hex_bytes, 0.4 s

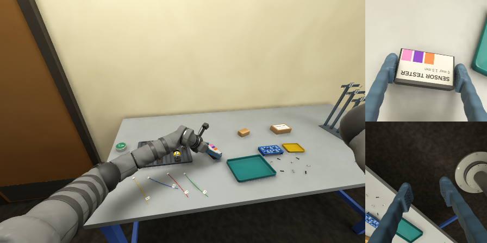R 624 257 99, 4 100 7, -45 8 -89, 45. L 163 568 610, 63 68 37, 50 1 -86, 91. Camera 599, 0 53 85, 100 0 0

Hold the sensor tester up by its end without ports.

8007FF800800800800A31697A106A46D6803919632
